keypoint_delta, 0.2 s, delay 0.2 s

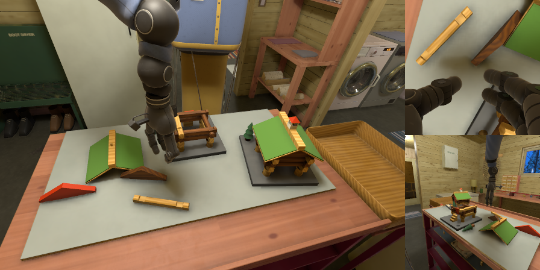R -96 462 450, 1 100 1, -58 0 81, 30, tips 0 -27 177, 15 25 178, -15 25 178. Base. Camera 617, 3 65 76, 100 -5 0

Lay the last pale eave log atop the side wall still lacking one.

R495514462488499489511499511t500500500i500500500m500500500 B500500500
